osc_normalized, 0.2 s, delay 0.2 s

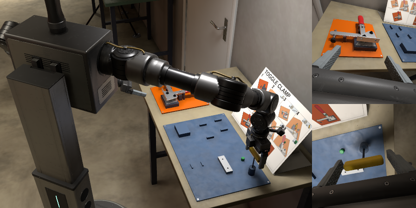R 220 -745 972, 0 0 -100, -77 -64 0, 102. L 489 -107 965, 43 -81 -40, -88 -47 0, 105. Camera -900 -823 2086, 71 33 -62, 41 -91 -2

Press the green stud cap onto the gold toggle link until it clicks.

[-0.001, 0.000, 0.094, 0.000, 0.000, 0.000, -0.86, 0.000, 0.000, 0.000, 0.000, 0.000, 0.000, -0.90]
